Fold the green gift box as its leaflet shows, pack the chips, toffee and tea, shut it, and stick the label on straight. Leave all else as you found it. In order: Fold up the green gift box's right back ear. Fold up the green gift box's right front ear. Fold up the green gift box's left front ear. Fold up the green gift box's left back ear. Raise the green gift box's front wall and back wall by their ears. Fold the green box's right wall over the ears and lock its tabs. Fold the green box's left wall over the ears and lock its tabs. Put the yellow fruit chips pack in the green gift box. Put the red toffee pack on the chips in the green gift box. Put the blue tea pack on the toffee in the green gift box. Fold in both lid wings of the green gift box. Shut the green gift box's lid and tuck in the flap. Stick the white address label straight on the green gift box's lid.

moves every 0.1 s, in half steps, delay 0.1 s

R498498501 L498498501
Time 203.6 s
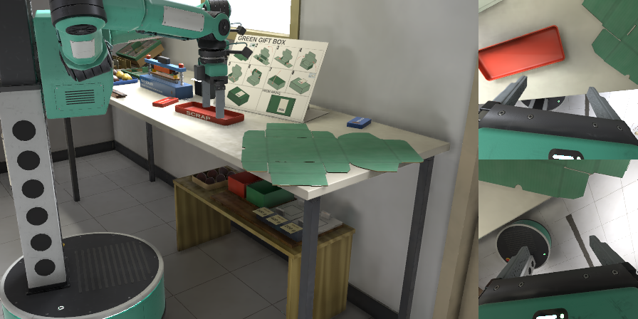C521 R481584565500600500534500406110e421513496 L481582657500600500534500406110e444542741

R498494501 L498494501
R496482501e504486501 L496482501e501486498
R496466501e504470501 L496468501e500470500
R496452501e502458501 L496454501e500458500
R496448501e502460499 L496448501e501456498
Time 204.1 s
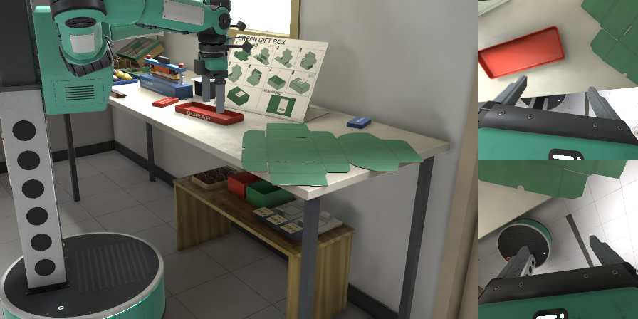C521 R481578565500600500534500406110e420507497 L481576657500600500534500406110e444536741

R498448501e502458499 L498448501e501456498
R498452501e504458501 L498452501e501456498
R498456501e504458501 L499456502e499458498
R496454501e504460501 L499456502e499458498
R496458501e504460501 L496458501e501460498
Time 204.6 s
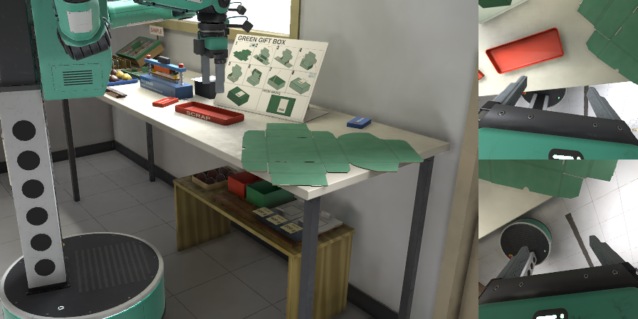C521 R481566565500600499534500406110e420496497 L481563657499600500534500406110e444524741

R496458501e504460501 L496456501e501460498
R498458501e504460501 L496458501e501460498
R498458501e504462501 L498460501e501462498
R496470501e508466500 L498470501e502468499
R496484501e508480498 Le499482498
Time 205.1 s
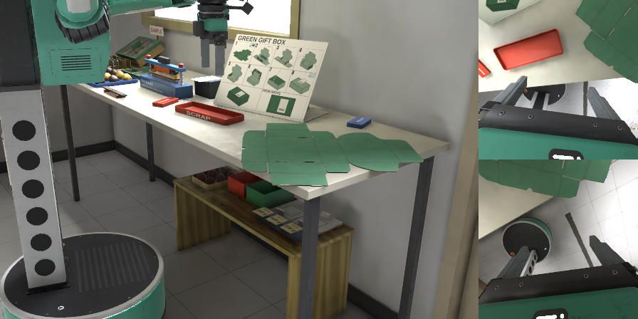C521 R481556565500600500534500406110e420485497 L481553656499600500534500406110e444513741

hold
L497500503
hold
hold
E501500
E513501
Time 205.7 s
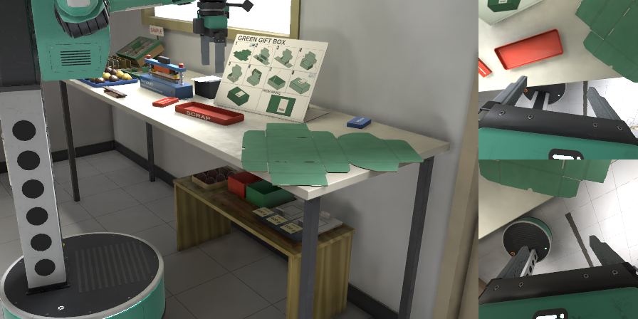C521 R481555565500600500534500406110e421484496 L481553657499600500534500406110e444513741

E537502
E569503
E601504
E628506
E647507
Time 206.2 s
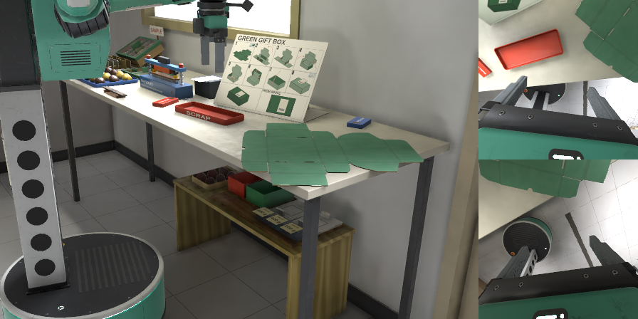C521 R481555565500600500534500406110e421484496 L481553657499600500534500406110e444513741

E656507
R498498501 E654507
E642506
E619505
E588504
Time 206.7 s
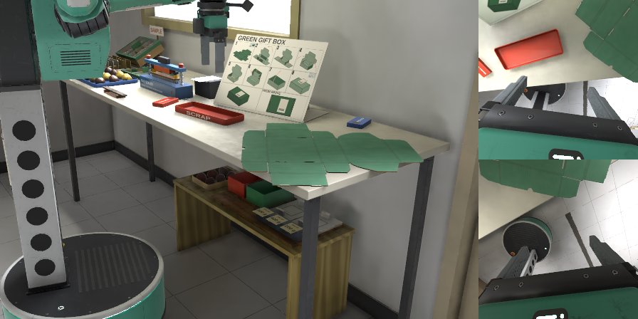C521 R481555565500600500534500406110e421484496 L481553657499600500534500406110e444513741

E553503
hold
hold
hold
hold
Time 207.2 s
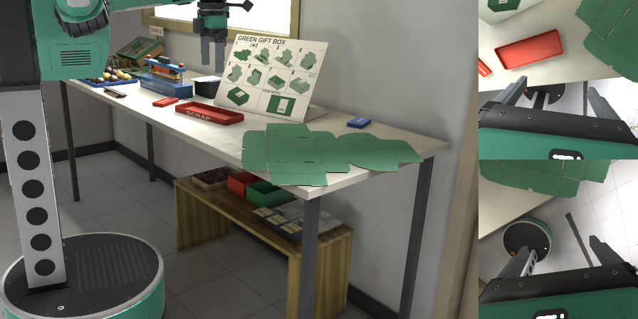C521 R481555565500600500534500406110e421484496 L481553657499600500534500406110e444513741

hold
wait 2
B503495496
B507486490
B512475483
B517466477
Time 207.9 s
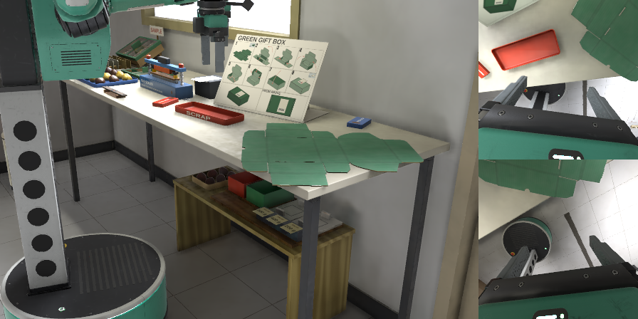C521 R483555558500600499532499405110e421484491 L485553650500600500532500405110e451513734

B521457471
B524450466
B526444462
B527441459
B528439457
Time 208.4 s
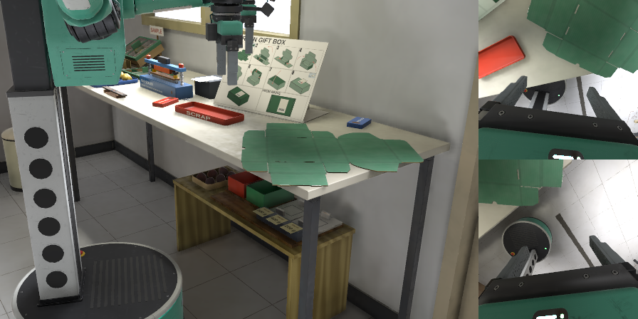C521 R493555521500600500520500402110e422484462 L507553612499600500519500402110e483513700

B529438457
B528440459
B526443461
L496496504 B524449464
B521456469
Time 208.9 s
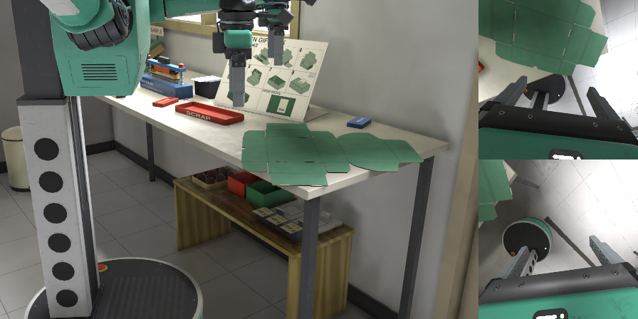C521 R497556476500600500505500400110e419484430 L525553564499600501505501400110e514513656

B518464474
B514472481
B509483488
B504492495
hold
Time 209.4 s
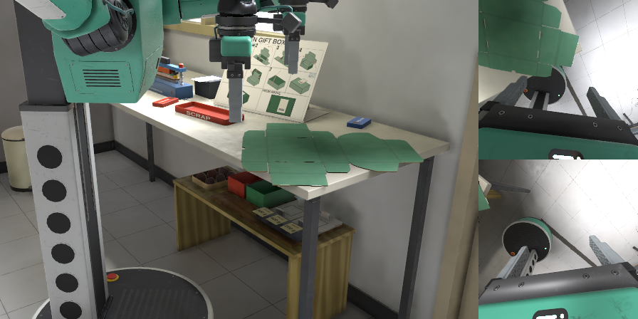C521 R497556458500600500499500400110e416484417 L530553544500600501498501400110e525513637

hold
hold
hold
hold
hold
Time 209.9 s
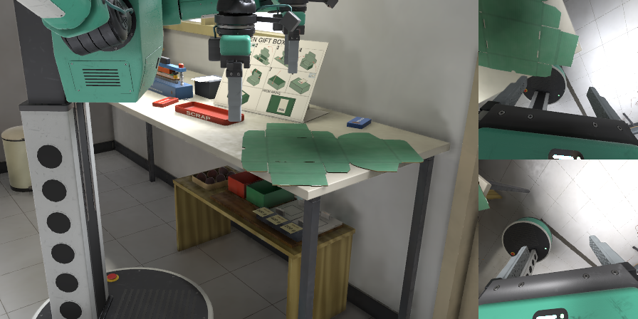C521 R497555459500600500499500400110e416484417 L530553544500600501498501400110e525513636

hold
hold
hold
hold
E491501
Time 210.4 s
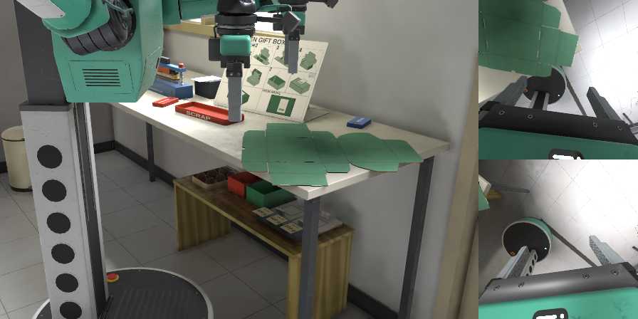C521 R497555459500600500499500400110e416484417 L530553545500600500498500400110e525513637

E467504
E436508
E412512
E407513
E425511
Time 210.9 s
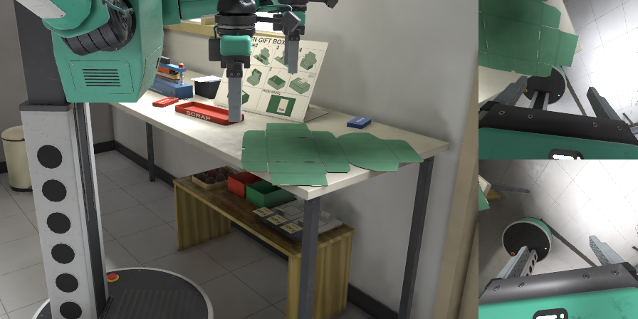C521 R497555459500600500499500400110e416484417 L530553545500600500498500400110e525513637

hold
hold
hold
hold
hold
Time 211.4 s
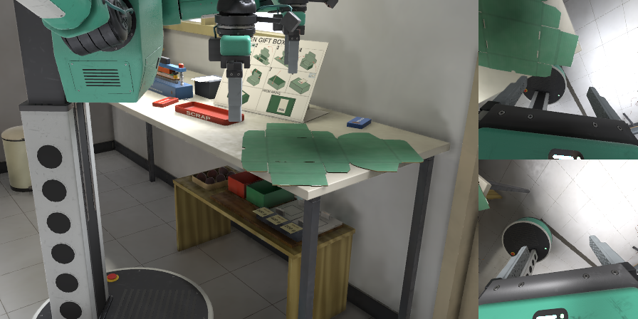C521 R497555459500600500499500400110e416484417 L530553545500600500498500400110e525513637

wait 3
L496498501498498501500
L490498498495496505500e500500500
L485500494492494508500e500502508
L478498489487492513500e500500510
L473498485482488516500e499498512
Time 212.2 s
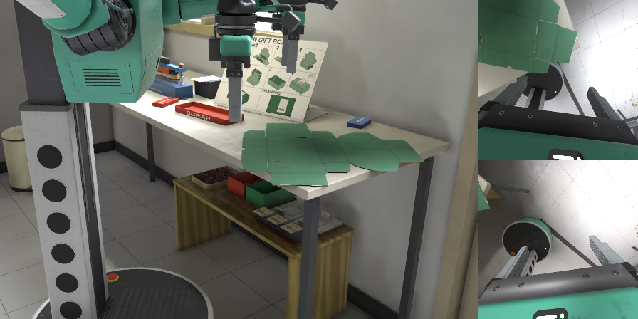C521 R497555459500600500499500400110e416484417 L527553543494600494503494400110e525513638

L469494482480484522500e499502520
L464488479477480527500e499504522
L459482474474476531500e498502526
L458476471471472536500e497502530
L456464469469468542500e496500532
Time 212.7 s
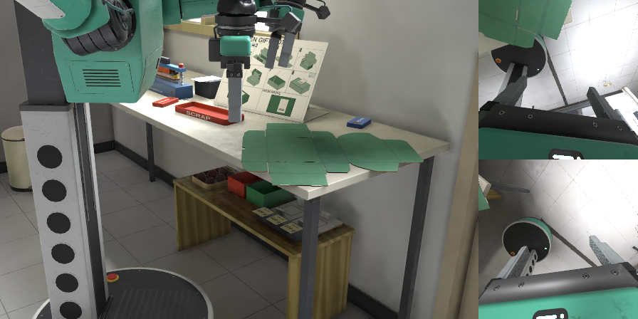C521 R497555459500600500499500400110e416484417 L518550536473591470526477406110e525512645

L458452469470464548500e495504536
L464440469468460554500e494506540
L475430467469454560500e494508544
L487418470469450567500e492504543
L502408476470446571500e489502545
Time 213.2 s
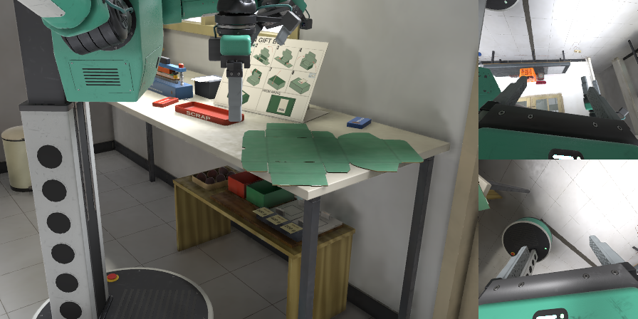C521 R497555459500600500499500400110e416484416 L510534527453558433571480432110e523512656

L523402481473442576500e488508551
L544400490474440582500e487506546
L565406501474440588500e484506550
L587416515475438593500e483510552
L608428530477436597500e481510553
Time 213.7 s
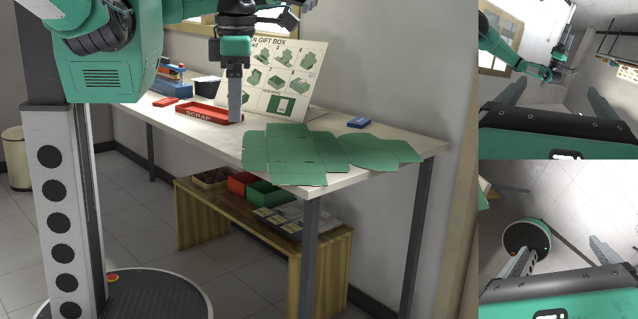C521 R497555459500600500499500400110e416484417 L525509525475509404591537480110e519513669

L623450546478434598500e479510553
L631478563480434600500e477512552
L635500580479432602500e475506552
L629530597481432602500e473506551
L617558613484432601500e472504549
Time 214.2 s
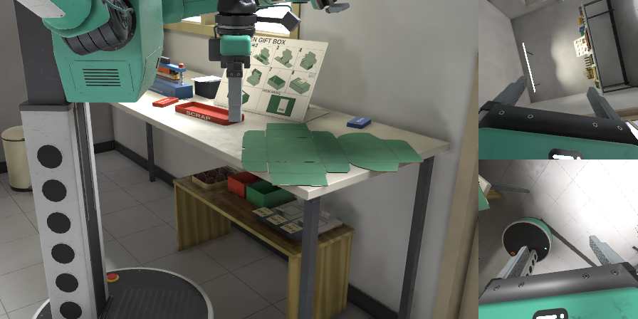C521 R497555459500600500499500400110e416484417 L559506543537496407526596506110e512514683

L598582622484432599500
L576602629487432598500
L552614626487432598500
L535618611480428600500e487502520
L519614591476426599500e500498500
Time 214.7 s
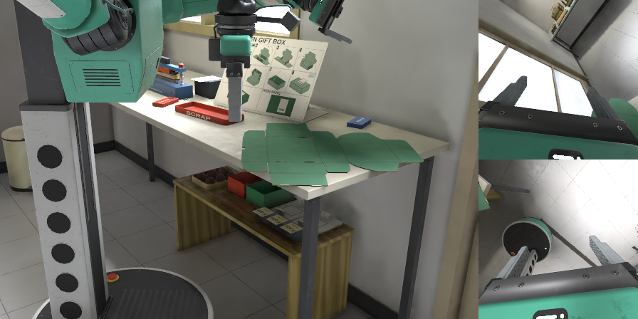C521 R497555459500600500499500400110e416484417 L578533574571539442441578480110e505515693

L504606575475426595500e510500486
L486594565479428586500e512502482
L471584559485430579500e512500482
L458574554489432571500e512500482
L451560550493434564500e510498486
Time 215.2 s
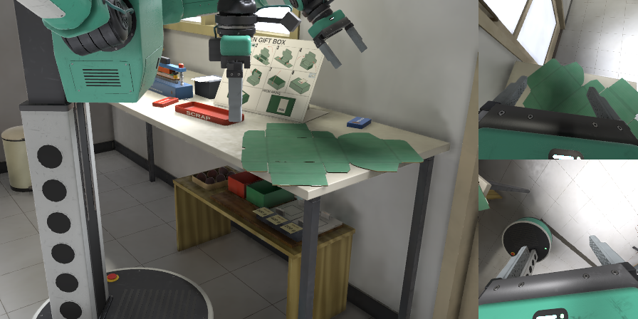C521 R497555459500600500499500400110e416484417 L574558591552582474436517425110e507515691

L448548543498440557500e510498486
L446538536502446552500e510500486
L450526529504452544500
L453518526505458538500
L458512521507464532500
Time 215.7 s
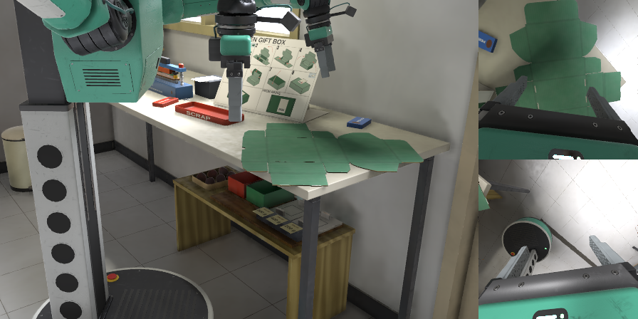C521 R497555459500600500499500400110e416484417 L561567600519598493476497403110e509515688

L463508518506470528500
L470504513505476522500
L477502511506482516500
L482500508503488511500
L488498505502494507500
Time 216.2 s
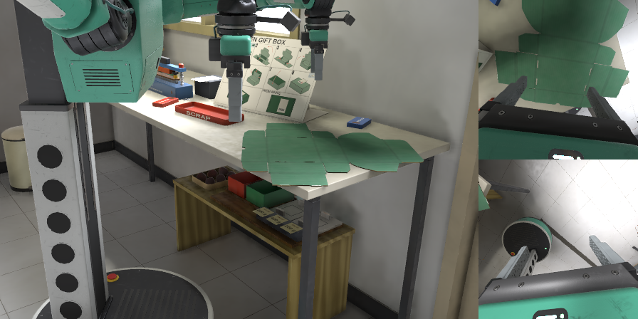C521 R497555459500600500499500400110e416485417 L554569603501600500497500400110e510515686

hold
hold
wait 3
L497498503
hold
L497498503
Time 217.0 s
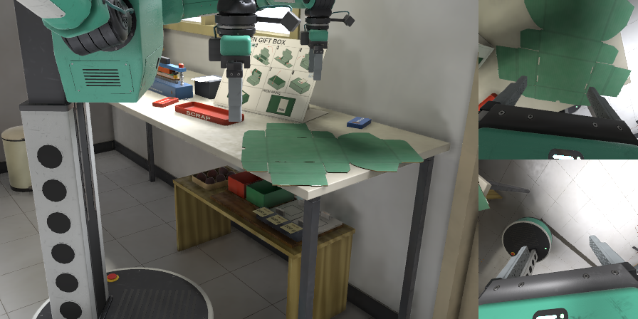C521 R497555459500600500499500400110e416485417 L553569604500600500497500400110e510515686

hold
hold
Re506520491
Re507552479
Re510576474
Re512580474
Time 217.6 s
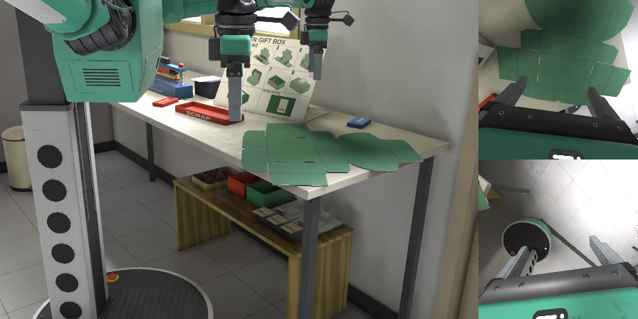C521 R497555459500600500499500400110e417493413 L553569604500600500497500400110e510515686

Re515578479
Re516572483
Re517564488
R497498503e517556490
Re514550491
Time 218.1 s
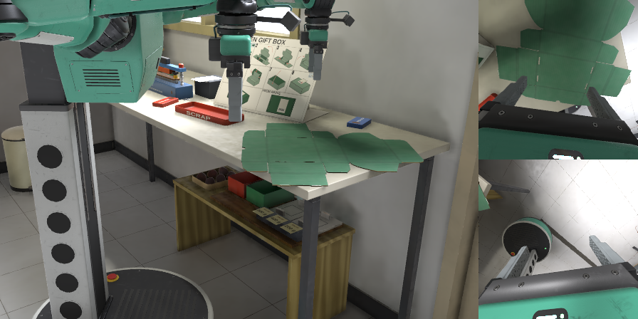C521 R497555459500600500499500400110e419509409 L553568604500600500497500400110e510515686

Re515540496
Re514536495
hold
Re509522496
hold
